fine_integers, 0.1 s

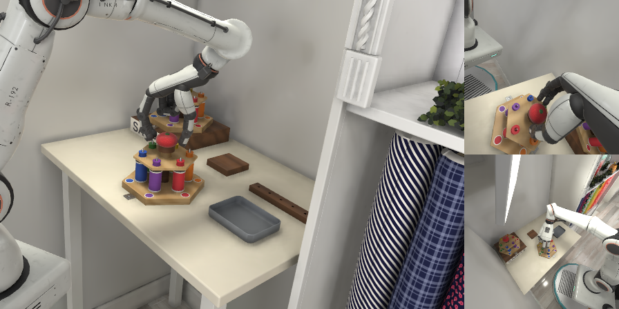R 531 -117 146, 1 -1 -100, -8 100 -1, 65, tips 21 23 177, 34 109 178, 9 110 178, -14 58 93, -30 56 85. Camera -412 -619 587, 86 30 -41, 37 -92 12
53088,-11652,14573,-1241,31266,-120,6527,2140,2299,17664,3391,10939,17792,901,10973,17785,-1378,5753,9333,-3009,5574,8459

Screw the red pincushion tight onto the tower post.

53018,-11620,14502,-1191,31312,-117,5716,2140,2799,17664,3391,10439,17792,901,10473,17785,-1381,5757,9350,-2976,5577,8459
